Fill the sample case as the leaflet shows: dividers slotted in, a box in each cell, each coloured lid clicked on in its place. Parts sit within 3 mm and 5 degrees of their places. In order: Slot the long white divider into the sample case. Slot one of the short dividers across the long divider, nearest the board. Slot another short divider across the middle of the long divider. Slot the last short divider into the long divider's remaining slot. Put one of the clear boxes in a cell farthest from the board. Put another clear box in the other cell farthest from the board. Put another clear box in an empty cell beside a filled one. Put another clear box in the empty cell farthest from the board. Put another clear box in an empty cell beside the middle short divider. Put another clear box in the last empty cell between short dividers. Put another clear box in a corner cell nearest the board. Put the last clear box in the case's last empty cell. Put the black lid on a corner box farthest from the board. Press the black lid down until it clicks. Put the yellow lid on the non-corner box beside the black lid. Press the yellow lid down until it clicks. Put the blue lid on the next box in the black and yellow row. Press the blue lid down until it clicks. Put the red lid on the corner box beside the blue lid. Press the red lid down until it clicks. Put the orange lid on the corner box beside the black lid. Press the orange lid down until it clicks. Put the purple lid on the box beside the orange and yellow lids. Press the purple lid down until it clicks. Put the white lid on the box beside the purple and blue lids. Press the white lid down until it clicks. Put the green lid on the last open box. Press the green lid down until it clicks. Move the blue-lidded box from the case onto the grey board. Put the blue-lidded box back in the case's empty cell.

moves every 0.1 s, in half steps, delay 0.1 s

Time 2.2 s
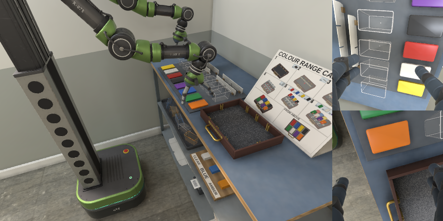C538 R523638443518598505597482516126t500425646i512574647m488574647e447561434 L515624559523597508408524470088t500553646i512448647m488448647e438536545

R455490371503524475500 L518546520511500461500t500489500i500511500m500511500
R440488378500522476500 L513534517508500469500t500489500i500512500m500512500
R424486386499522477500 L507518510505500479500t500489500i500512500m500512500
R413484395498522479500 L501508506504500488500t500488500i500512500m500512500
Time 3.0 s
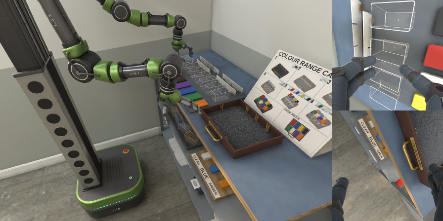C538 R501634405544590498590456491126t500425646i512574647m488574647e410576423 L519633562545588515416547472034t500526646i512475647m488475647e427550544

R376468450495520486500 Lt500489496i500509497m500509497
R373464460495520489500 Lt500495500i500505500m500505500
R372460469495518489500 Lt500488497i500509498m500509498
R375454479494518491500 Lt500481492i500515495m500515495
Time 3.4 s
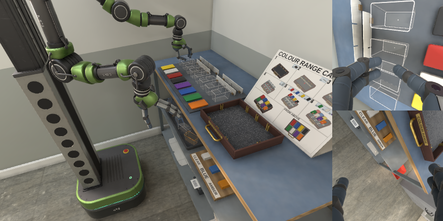C538 R480628396550586491584449482126t500425646i512574647m488574647e389578428 L519633562545588515416547472017t500517644i512483646m488483646e427550544

R389456486496516492500 Lt500501500i500499500m500499500
R411460493495514494500 Lt500507503i500496502m500496502
R444474496
R471486499 Li500497502m500497502
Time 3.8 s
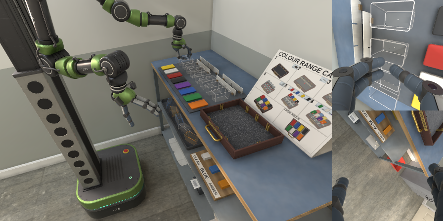C538 R463621393553583485580445476126t500425646i512574647m488574647e373575438 L519633562545588515416547472011t500514644i512486645m488486645e427550544

R488494499
hold
hold
hold
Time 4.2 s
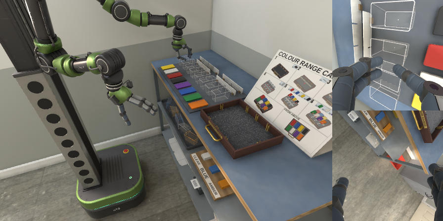C538 R460620393553583483579444476126t500425646i512574647m488574647e370574440 L519633562545588515416547472016t500517645i512484647m488484647e428549544

hold
hold
R497498500 L496496499
R496498499 L494496501
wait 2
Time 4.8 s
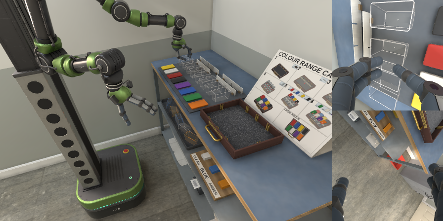C538 R460620393553583483580444476126t500425646i512574647m488574647e370574440 L519632562545588515416547472016t500517645i512484647m488484647e427550544

hold
hold
L496498499
L493498503 B501500499
L491498506500498500500 B502499498
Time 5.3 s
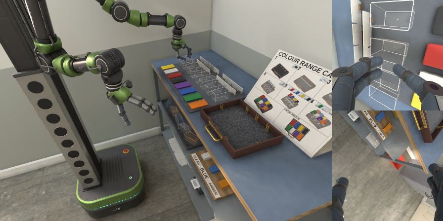C538 R460620393553583483579444476126t500425646i512574647m488574647e370574440 L519632563545588515416547472016t500517645i512484647m488484647e427550544

L489498509 B502499497
L486498512 B503498496
L481498513500498500500 B504498495
L477500518 B504498495
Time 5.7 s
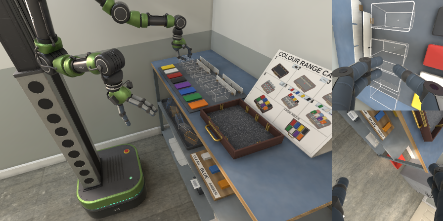C538 R460620392553583483579444475126t500425646i512574647m488574647e371574440 L519632562545588514416547473016t500517645i512484647m488484647e427552544

L475498521500496500500 B505497494
L471498523 B506497493
L467498525500496500500 B506497492
L465500529500496500500 B507496491
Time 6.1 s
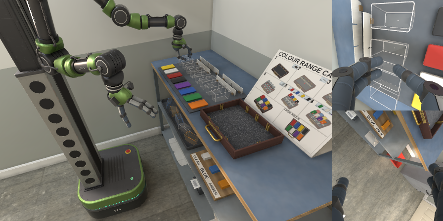C538 R461620389553583482579444473126t500425646i512574647m488574647e372574439 L519632562545588514416547473016t500517645i512484647m488484647e426555543

L459500532500494500500 B508495490
L458498534500494500500 B508496489
L457498536500494500500 B509496488
L452498539500494500500 B510495487
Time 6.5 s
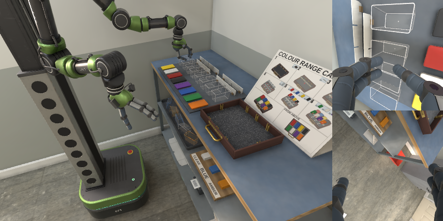C538 R463620385552583480578444471126t500425646i512574647m488574647e375574438 L520632562545588514416547473016t500517645i512484647m488484647e426560541

L450500543500492500500 B510494487
L447500543500492500500 B510494487
L443498545500492500500 B511494486
L440498548501492498500 B512494485
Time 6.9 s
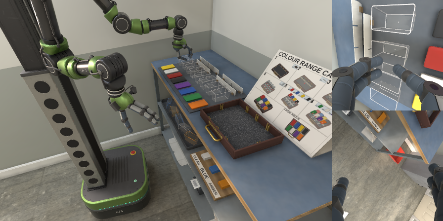C538 R464620380551583478577444468126t500425646i512574647m488574647e378574436 L520632561545588514416547472016t500517645i512484647m488484647e426564539

L439498550503492500500 B512493484
L437500553502492501500 B512493484
L434500554500492500500 B513493484
L433498555500490500500 B514493483
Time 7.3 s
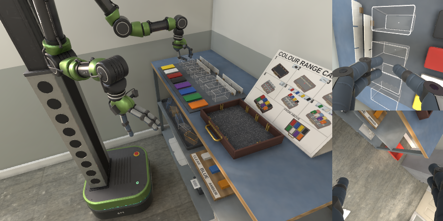C538 R465620374550583476575444464126t500425646i512574647m488574647e383574434 L520632561545588514416547473016t500517645i512484647m488484647e427569536

L432498557500490500500 B514493482
L431498558500490500500 B514493482
L429500560500490500500 B514492482
L427500561500490500500 B514492481
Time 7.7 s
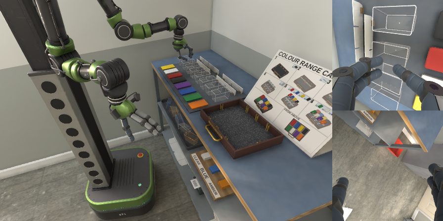C538 R466620368549583473573444461126t500425646i512574647m488574647e387574432 L521632561545588514416547473016t500517645i512484647m488484647e428572533

L427498561502490501500 B514492481
L424498561502490501500 B515492481
L426498562502490501500 B515492481
L424500564500490500500 B515492481
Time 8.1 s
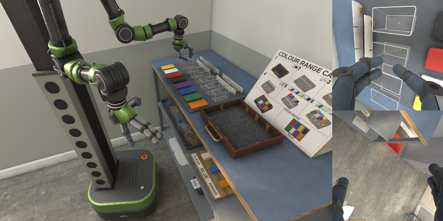C538 R467620359547583470570444456126t500425646i512574647m488574647e392574428 L521632561545588514416547473016t500517645i512484647m488484647e430575528

L424500564500490500500 B515491480
L422500564500490500500 B515491480
L423498563503490500500 B515492480
L423498563503490500500 B515492481
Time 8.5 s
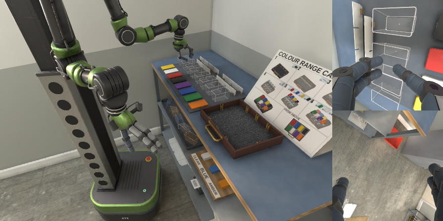C538 R467620351545583467568444452126t500425646i512574647m488574647e396574425 L521632561545588513416547473016t500517645i512484647m488484647e432576522

L423498563500490500500 B515492481
L424498564500488500500 B515492481
L424500564500488500500 B515492481
L424500564502490501500 B515492481
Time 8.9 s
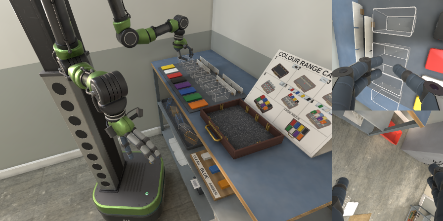C538 R467620343543583465565444448126t500425646i512574647m488574647e401574421 L521632561545588514416547473016t500517645i512484647m488484647e436577515

L426498562502490501500 B515492481
L427498561502490501500 B514492481
L429498557500490500500 B514492482
R497500500 L429500557500490500500 B514493482
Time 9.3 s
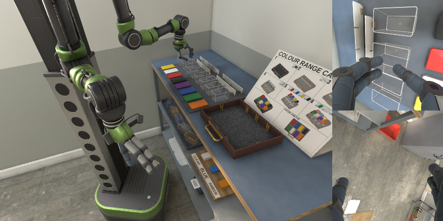C538 R467620335541583462562444444126t500425646i512574647m488574647e405574417 L522632561545588514416547473016t500517645i512484647m488484647e441578508

L432498557500490500500 B513493483
L435498556502490501500 B513493483
L434498554502490501500 B513493484
L435500552502492501500 B512494484
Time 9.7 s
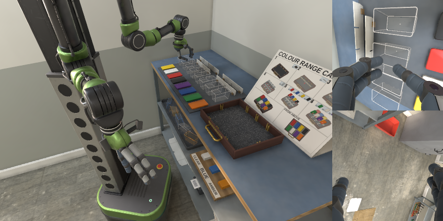C538 R466620329539583460558444441126t500425646i512574647m488574647e408574413 L522632561545588514416547473016t500517645i512484647m488484647e447578501

L439500550500492500500 B511494485
L442498549500492500500 B511494486
L444498546500492500500 B511494486
L447498543502492501500 B511494487
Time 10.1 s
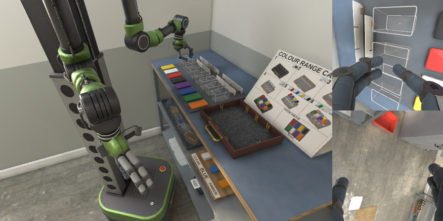C538 R465620323537583459556444438126t500425646i512574647m488574647e411574410 L521632561545588514416547473016t500517645i512484647m488484647e452578495

L451500541502494501500 B510495488
L452500539502494501500 B509495488
L456500537500494500500 B508495489
L458498534500494500500 B508496490
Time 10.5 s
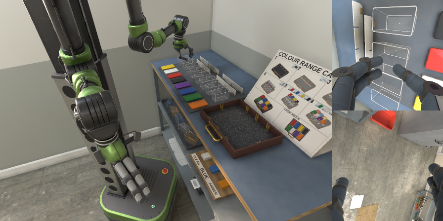C538 R464620318535583457553444436126t500425646i512574647m488574647e414574407 L521632561545588514416547473016t500517645i512484647m488484647e458578490

L462498532500494500500 B507496491
L466498530 B507496491
L468498527500496500500 B506497492
L471498523502496501500 B505498493
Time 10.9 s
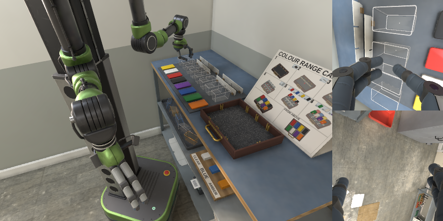C538 R463620314534583456551444435126t500425646i512574647m488574647e415574404 L521632561545588514416547473016t500517645i512484647m488484647e462578487

L475500521 B504498494
L477500518500496500500 B504498495
L481500513 B503498496
L485500511 B502498497
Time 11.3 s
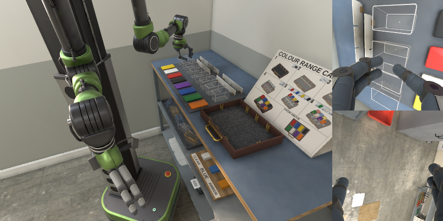C538 R462620312534583456550444434126t500425646i512574647m488574647e416574403 L521632562545588514416547473016t500517645i512484647m488484647e465578486

B502499498
L492498504
hold
L496500502
